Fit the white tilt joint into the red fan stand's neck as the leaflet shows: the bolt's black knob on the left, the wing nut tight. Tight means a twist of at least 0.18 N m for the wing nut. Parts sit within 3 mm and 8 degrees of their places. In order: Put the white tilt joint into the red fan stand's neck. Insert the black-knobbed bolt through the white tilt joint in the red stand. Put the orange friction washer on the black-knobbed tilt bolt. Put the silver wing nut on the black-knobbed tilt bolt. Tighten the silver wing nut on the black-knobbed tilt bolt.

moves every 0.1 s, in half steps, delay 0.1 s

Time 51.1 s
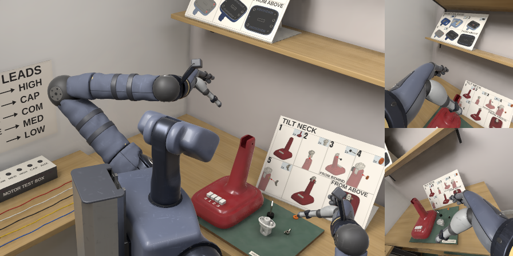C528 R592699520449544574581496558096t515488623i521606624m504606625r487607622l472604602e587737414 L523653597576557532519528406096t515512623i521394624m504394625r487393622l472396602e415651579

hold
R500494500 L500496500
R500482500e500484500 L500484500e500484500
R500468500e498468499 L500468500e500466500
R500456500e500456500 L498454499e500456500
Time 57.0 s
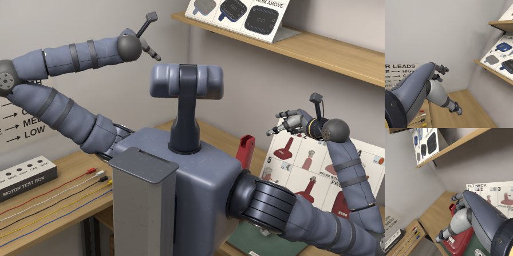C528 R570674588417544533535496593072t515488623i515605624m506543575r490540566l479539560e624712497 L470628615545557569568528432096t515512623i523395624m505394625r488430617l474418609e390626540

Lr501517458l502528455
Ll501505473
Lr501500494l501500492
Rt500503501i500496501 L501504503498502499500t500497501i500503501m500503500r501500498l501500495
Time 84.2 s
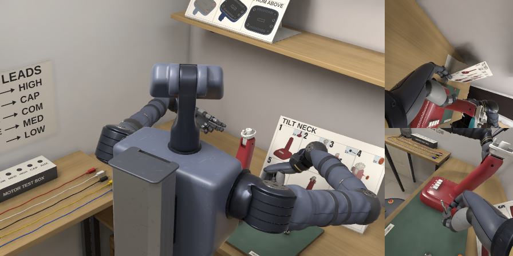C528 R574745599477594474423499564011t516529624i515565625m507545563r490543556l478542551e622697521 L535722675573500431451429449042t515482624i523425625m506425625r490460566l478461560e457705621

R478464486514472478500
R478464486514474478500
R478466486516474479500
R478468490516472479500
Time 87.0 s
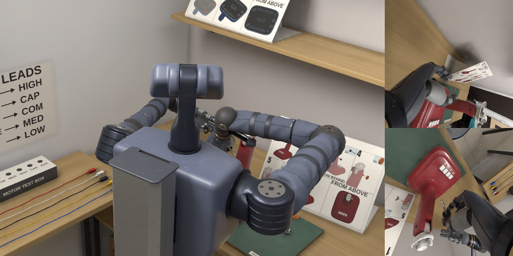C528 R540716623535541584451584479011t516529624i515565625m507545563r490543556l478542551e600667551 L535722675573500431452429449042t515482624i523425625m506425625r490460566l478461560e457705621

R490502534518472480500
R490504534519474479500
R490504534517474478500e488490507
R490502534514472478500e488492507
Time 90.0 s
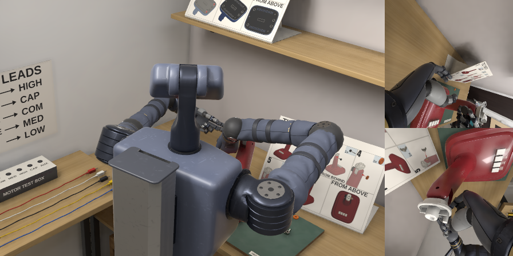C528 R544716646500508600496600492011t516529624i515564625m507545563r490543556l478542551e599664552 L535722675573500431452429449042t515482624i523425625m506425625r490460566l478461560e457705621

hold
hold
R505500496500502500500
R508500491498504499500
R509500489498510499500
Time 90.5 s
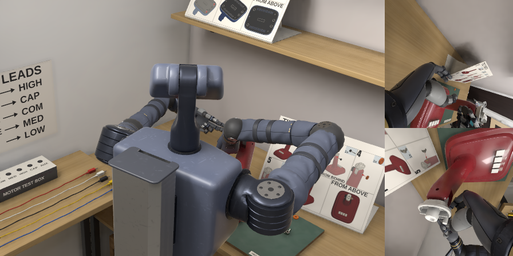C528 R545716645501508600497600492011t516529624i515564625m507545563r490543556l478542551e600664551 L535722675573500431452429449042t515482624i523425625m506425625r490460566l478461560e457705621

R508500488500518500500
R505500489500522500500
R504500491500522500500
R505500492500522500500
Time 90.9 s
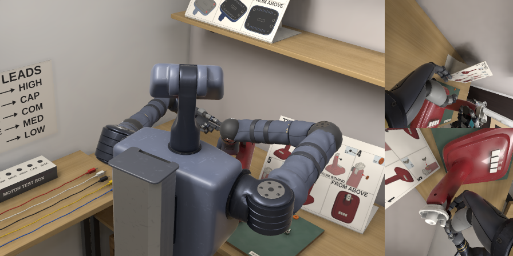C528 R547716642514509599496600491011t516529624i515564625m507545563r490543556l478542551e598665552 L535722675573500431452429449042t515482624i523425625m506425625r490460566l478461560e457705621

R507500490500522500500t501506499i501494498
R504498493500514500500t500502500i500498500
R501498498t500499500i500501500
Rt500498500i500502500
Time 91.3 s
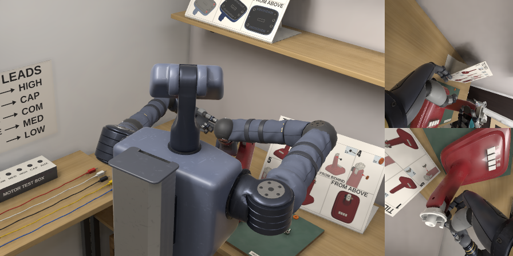C528 R549716641526509596495600492012t516528624i515565625m507545563r490543556l478542551e595665554 L535722675573500431452429449042t515482624i523425625m506425625r490460566l478461560e457705621

Rt500497500i500503500
Rt500496500i500504500
Rt500494500i500506500m500499505r500498504l500499504
Ri500505500m500498507r500499503l500499503
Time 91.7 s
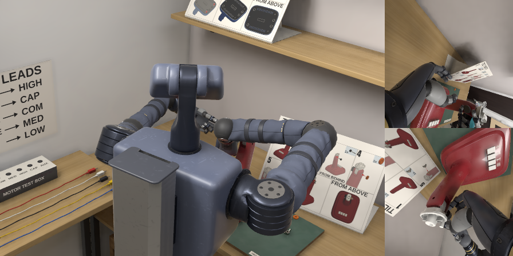C528 R549716641526509596495600492017t515525624i515569625m507545563r490543556l478542551e595665554 L535722675573500431452429449042t515482624i523425625m506425625r490460566l478461560e457705621

Rm499499508r500498506l501498506
Rm499500506r500500504l500499503
Rm500500504r500500504l500500503
Rm500500502r500500502l500500502
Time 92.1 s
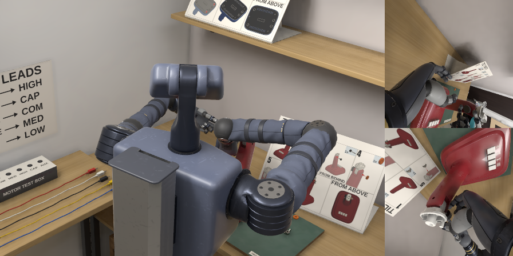C528 R549716641526509596495600492023t515521624i515573625m506543572r490541562l478539557e595665554 L535722675573500431452429449042t515482624i523425625m506425625r490460566l478461560e457705621

Rm500500502r500500502
Rr500500502l501500501
Rl501500501
R498500496r500499501
R487500487
R473500475e488496507 L501498496t500495500i500503500m500504500
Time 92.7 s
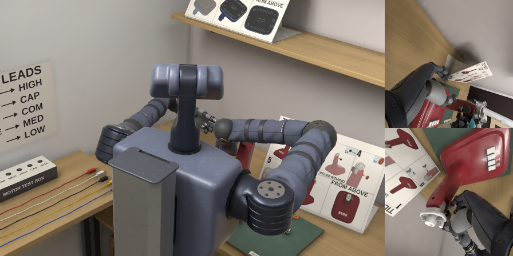C528 R548716640526509596495600492023t515521624i515573625m506543574r490541566l479539559e595665554 L535722675573500431452429449042t515482624i523425625m506425625r490460566l478461560e457705621

R465500462e489490505 L505492467t500494500i500504500m500505500
R461500453 L506484437t500491500i500508500m500509500
R461500443 L507482423t500488500i500511500m500512500
R463498440 L509480425t500496500i500504500m500505500
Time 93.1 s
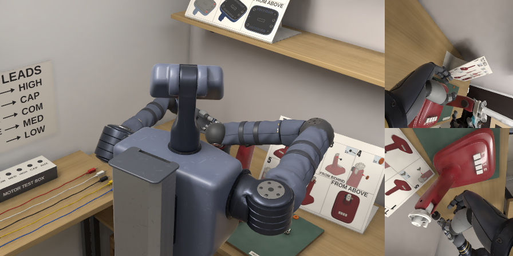C528 R541716632526509596495600492023t515521624i515573625m506543574r490540566l479539559e593664555 L536719666573500431452429449027t515474625i523431625m506432625r490460566l478461560e450710618

R479500460 L515484431t500496500i500504500m500506500
L518488440t500496500i500504500m500505500
R500500500 L521494454
L521498468t500495500i500505500m500506500
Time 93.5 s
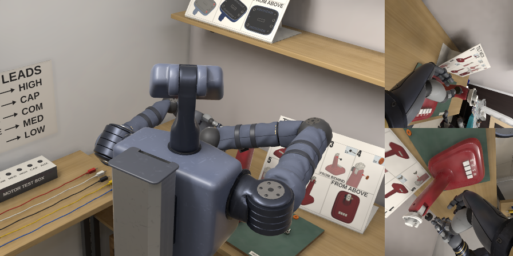C528 R537716625526509596495600492023t515521624i515573625m506543574r490540566l479539559e592664556 L539716652573500431452429449013t515468625i523438625m506441626r490460566l478461560e440716613

L515500481t500495500i500505500m500506500
L507500493t500495500i500505500m500506500
Lt499495500i500505500m500505500
Lt499495500i500505500
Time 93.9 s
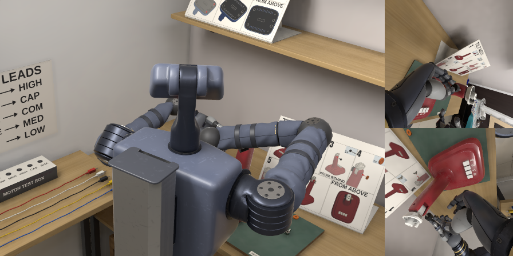C528 R537716625526509596495600492023t515521624i515573625m506543574r490540566l479539559e592664556 L542716649573500431452429449001t516462625i524444625m506448626r490460566l478461560e440717612

Lt500496500i500505500
Lt501488496i499505498m500505497r500500499l501500499
Lt503476489i497510495m499511493r500500497l501500497
Rt500496501i500505501 Lt504467482i496515492m498516490
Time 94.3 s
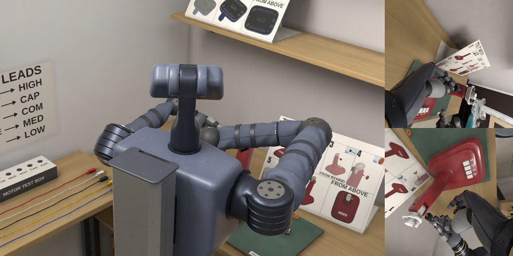C528 R537716625526509596495600492023t515521624i515573625m506543574r490540566l479539559e592664556 L542716649573500431451429449000t515457624i523449625m507450626r490460565l479461559e440717613

Rt499486502i499515502 Lt506461475i495519490m497519487r500500497l501500497
Rt500476501i500525500 Lr500500497l501500497
Rt500473498i501525497 Lt505464477r500500497
Rt500481496i501516496 Lr500500497l500500498
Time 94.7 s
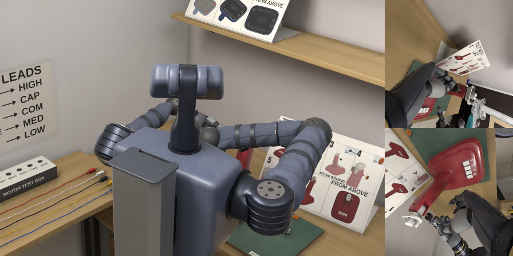C528 R537716625526509596495600492052t515502626i514594627m506543574r490540566l479539559e592664556 L542716649573500431451429449000t516451622i525449625m506452624r490460561l479461555e440717613

Lt505467478i494518491m498517489r500499497l500500498
Rt500496499 Lt504469481i494517492m498516490l500499498
Lt505468480i494518491
Lr499499499l500499499
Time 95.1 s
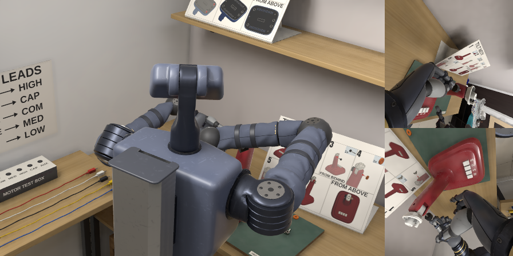C528 R537716625526509596495600492070t515487623i515601625m506543574r490540566l479539559e592664556 L542716649573500431451429449000t516451622i524448625m506452624r491459558l479460553e440717613

Lt505469481i495518491l500499499
Lt504470481i495517491m498515490r500499499
Lr500498499
Lt505469480i495518491m498516490
Lt506466477i496522488m498517488l500499500
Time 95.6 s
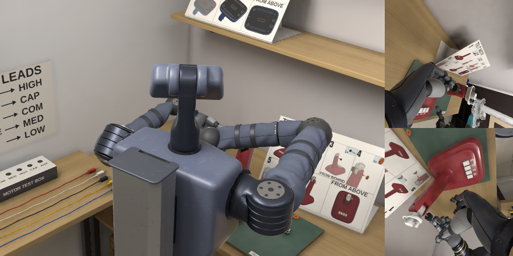C528 R537716625526509596495600492070t515487623i515601625m506543574r490540566l479539559e592664556 L542716649573500431451429449000t515451622i522447626m506452624r490458557l479459552e440717613

Lt505467479i496521490m498517489
Lt505469480i494517491m498516489
Lt505467478i494518490m498517488
Lt505468479i495518490m498516489
Li494517491m498517489
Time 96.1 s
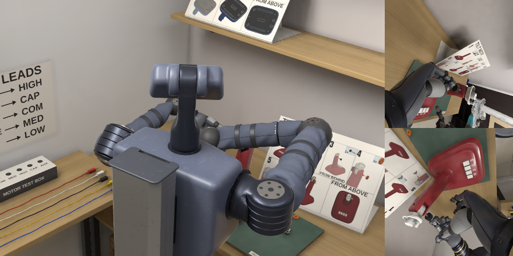C528 R537716625526509596495600492070t515487623i515601625m506543574r490540566l479539559e592664556 L542716649573500431451429449000t516450622i525450624m506452624r490457557l478458552e440717613

Lt505467478i494518491
Lt506466477i495520490m498518488l500500499
Lt505468479i495519491m498517489r500500499
Lt505471481i495517491m498516490
Ll501500500
Lr500500501
Lt505469480i495519490m498516489
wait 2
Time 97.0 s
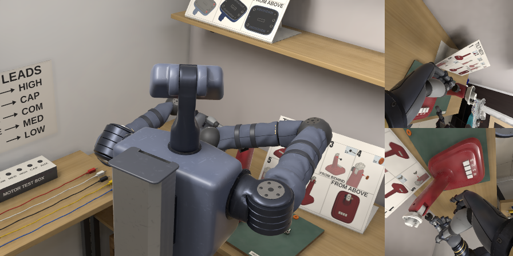C528 R537716625526509596495600492070t515487623i515601625m506543574r490540566l479539559e592664556 L542716649573500431451429449000t516449622i524449625m506452624r490457557l478458551e440717613

Lt505470481i494517492m498516490
Li494516492
Lt504472482i494515492m498515490
Lt503475485i494513493m499514491l500500501
Lt503474484m498514491
Lt504471481i494514493m498516490
Lt505469479i493517491m499516490
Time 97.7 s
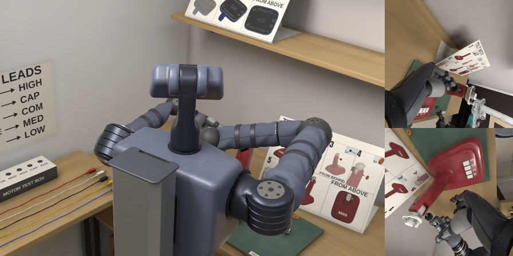C528 R537716625526509596495600492070t515487623i515601625m506543574r490540566l479539559e592664556 L542716649573500431451429449000t516448621i525450624m505454623r490457557l478458552e440717613

Lt505468478i494519490m498516489r500500499l500500499
Li495521489
Lt504473482i495516491m499513491
hold
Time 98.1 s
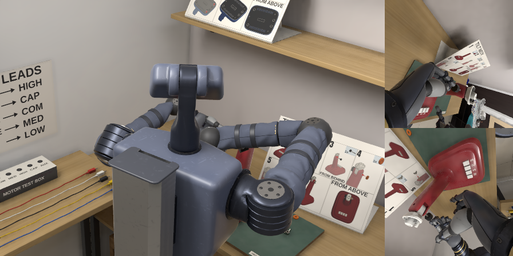C528 R537716625526509596495600492070t515487623i515601625m506543574r490540566l479539559e592664556 L542716649573500431451429449000t516446621i524450624m505455622r490457556l478458551e440717613

Lt506473480i495518490m499509494
R501500498t500502501i499500500 Lt506472480m499509494
R518502490492494497500i500499501 L505500496t505478486i497515493m499507497
R543502483480486494500t500508502i500493502m500500498r500500499l500500499e541472470 L512500489t504482489i497513494m500505498
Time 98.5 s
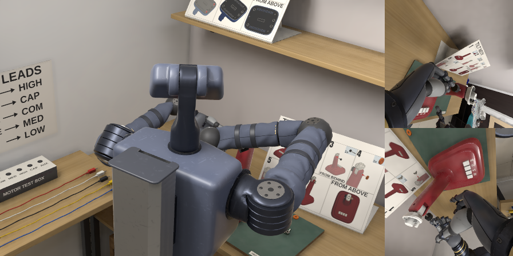C528 R537716624525510596495599491069t515488623i515601625m506543574r490540566l479539559e592664556 L542716649573500431451429449000t515444619i523450624m505459619r490457556l478458551e440717613

R559502476472482491500t500505501i500497500m500501500r500500501l500499500e550468461 L514500485502500501500t504485491i497511495m500503499
R563502474472482489500t500507500i500496499m500500501r500500501e549470458 L514500485t503487493i497510496m500502500
R560504475472480489500t500505501i500497500m500500501l500500501 L512500489t502489494i496507497m500502499
R559504476471480490500t500507501i500498500m500500499r500500499l501501499 L508500491t503490495
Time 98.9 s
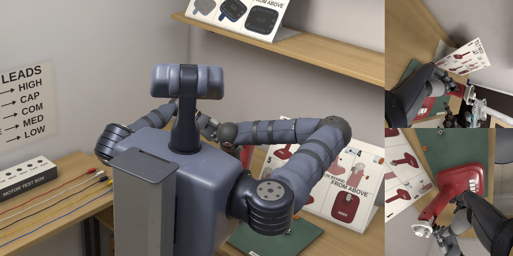C528 R549718619514527595505596472058t515497625i515594627m506544574r490540566l478539559e602658548 L545716646573501431452429448000t515444619i523451624m505459620r490457556l478458551e440718612

R559504476471482490500t500504500i500500499m500500499r501500500l501500500 L508500491t502491495m500501499
R560502477471482490500t500506497i500493494m500500501r501500500 L509498489m501500500
R560502477471480490500t500507491i500492492m500500501l500500501 L509498489t503492496i498507497
R559504476472480489500t500510486i501488484r499500500 L508500491
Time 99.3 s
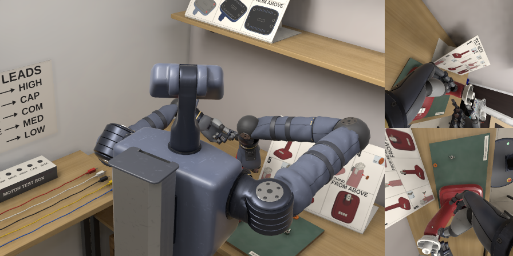C528 R562719614503547588517587453047t515504624i515588623m506544574r491540566l479539559e611654539 L547716644573500431452429448000t515444619i523450624m505459619r490457556l478458551e441718612

R558506478472482489500t500510485i501489487r499500500 L507500493t502492496m500500501
R556508480471482490500t500508493i500495496 L507498493
R551514484471480490500t500506497i500497499m500500498r500500499l500500499 L507498493
R549522487472480489500t500503497i500498497m500500499r501500500l500500499 L504500493
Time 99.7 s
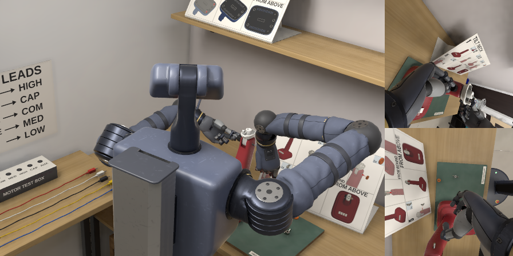C528 R574721609495565576532573439030t516516609i516577611m506544574r490540566l479539560e616653533 L549716643573500431452429448000t515444620i523450624m505459619r490457556l478458551e441719612

R543534493472482489500t501508497i501492496m500500501r501500500l501500500 L502500497
R538542496472482489500t501508498i501493498m500500501r500500501l500500501e488506518
R535546497472480489500t501503499r499500500e485510523 Lt502492496
R534548499472480489500i500497500
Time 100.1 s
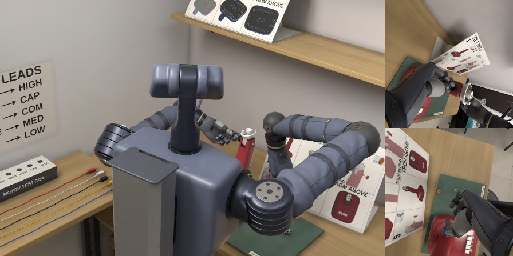C528 R583730607491580559547556431017t516524607i517569607m506544574r490540566l479539560e616654533 L549716642573501431452429448000t515444620i523450624m505459619r490457556l478458551e441719612

R533550498471482490500t500499500
R534550499472482489500t500502500
R533550500472480489500t500501500i500498500l501500499
R532552499472480489500i500500501
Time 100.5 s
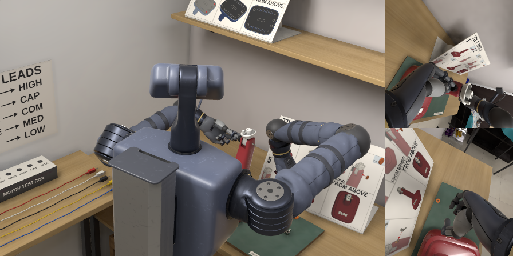C528 R591741606491592539561536429016t517525606i517567608m506544574r490540566l478539560e612659539 L549716642573501431452429448000t515444620i523450624m505459619r490457556l478458551e442719612

R532550499472482489500t501501500i500501500
R534550499472482489500i500501500e478546526
R532550499473482490500e480554523 Le499498502
R529552500475482491500t500501500
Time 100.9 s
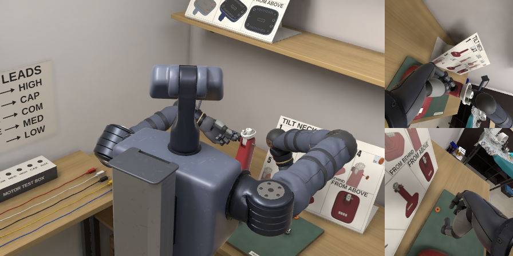C528 R598753605495598517573515434015t517526606i517568608m506544574r490540566l479539559e607667546 L549716642573501431452429448000t515444620i523450624m505459619r490457556l478458551e442719612

R524550499479484491500
R518550498484488492500
R512548500489494495500
R504546501e487544506
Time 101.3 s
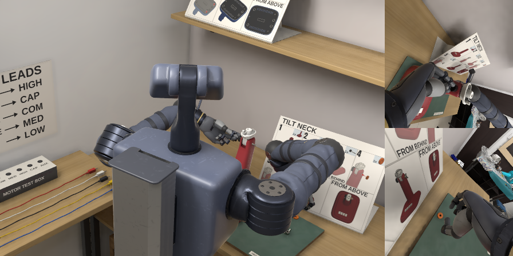C528 R603764604499600501580501440015t517526606i517568608m506544574r490540566l479539559e602677550 L549716642573501431452429448000t515444620i523450624m505459619r490457556l478458551e441719612

R503532499e499540497
R501514498501498498500e501520498
hold
hold
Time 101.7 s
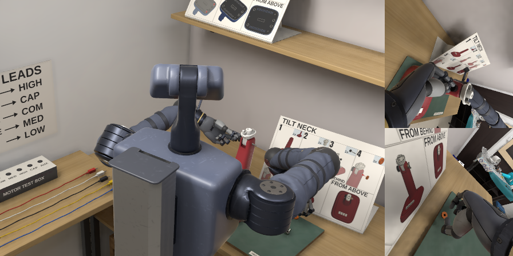C528 R604770604500600500581500441015t517526606i517568608m506544574r490540566l479539559e600684551 L549716642573501431452429448000t515444620i523450624m505459619r490457556l478458551e441719612

hold
hold
R501516498
R501530498
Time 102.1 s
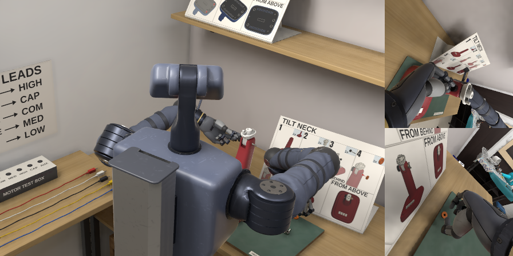C528 R604770604500600500581500441015t517526606i517568608m506544574r490540566l479539559e600684551 L549716642573500431452429448000t515444620i523450624m505459619r490457556l478458551e441719612

R498532499
R497524501
R500514500
hold
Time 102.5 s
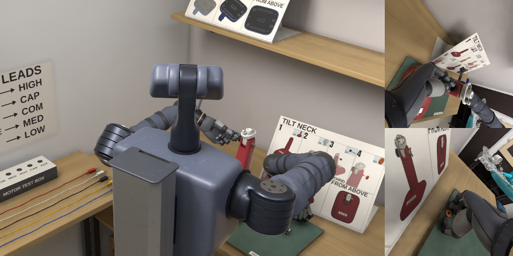C528 R603776604500600500581500441014t517526606i517568607m506544574r490540566l479539559e598688551 L549716642573500431452429448000t515444620i523450624m505460619r490457556l478458551e441719612

hold
Rt500504500i500497501
Ri500496501
Rt500504500
Rt500503500i500495500
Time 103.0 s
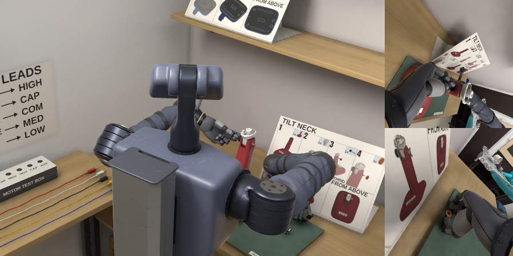C528 R604776604501600500581500441011t517529606i517566607m506544574r490540566l479539559e598688551 L549716642573501431452429448000t515444620i523450624m505460619r490457556l478458551e441719612

hold
Ri500495500
Rt500502500
Rt500498500i500499500
Rt500501499i500498499m500500498r500500499l500500499
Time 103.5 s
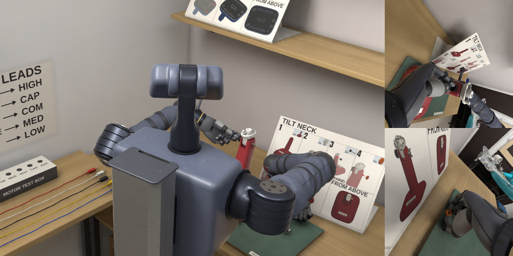C528 R604776604501600500581500441008t517531606i518563607m506544574r490540566l479539559e598688551 L549716642573501431452429448000t515444620i523451624m505460619r490457556l478458551e441719612

Rm500500497r500500497l500500497
Rt501503499i501497499m500500497
R497496501m500500497r500500497l501500497
R497488501i501496500m500500497r500500497
R500478500m500500497l501501498
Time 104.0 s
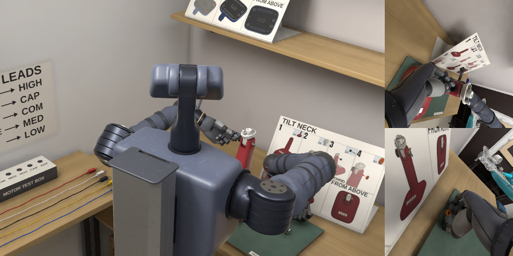C528 R603775604500600500581500441006t518532606i518562607m506544570r490540562l479539556e598688551 L549716642573500431452429448000t515444620i523450624m505460619r490457556l478458551e441719612

R501472498t500503499m500500497r500500497l500501498
R500466500t500504499i500496499m500500497r500501498l500501498
R500462500m500500497r500501498
R500472500i500496498m500501498l500501499
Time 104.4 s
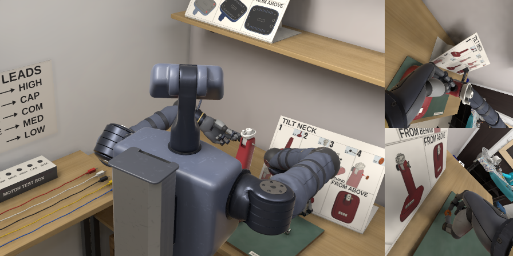C528 R603769604500600500581500441006t518532606i518561608m506544566r490540559l479540553e600684551 L549716642573500431452429448000t515444620i523450624m505460619r490457556l478458551e441719612

hold
Rr500501499
hold
R500500500
